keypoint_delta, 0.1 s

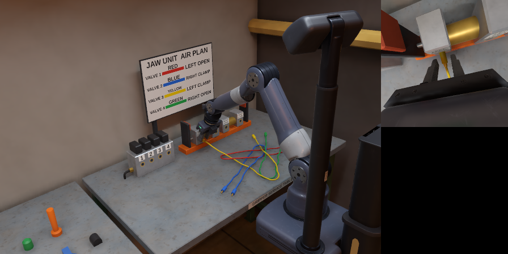R 11 794 1516, -29 89 36, 78 0 63, 32. Base. Camera 868, -3 43 90, 100 7 0

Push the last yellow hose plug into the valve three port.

R516479487504501503508502498 B500500500
